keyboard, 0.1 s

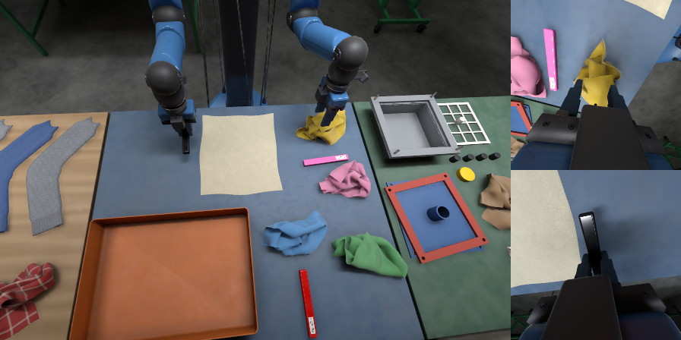R -189 642 400, 0 100 0, -99 0 -12, 21. L 256 610 453, 2 100 -8, -17 8 98, 49. Base. Camera 704, 5 92 39, 100 -6 0

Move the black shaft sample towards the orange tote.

R> a2 w7 x21 B 7 2 0.1
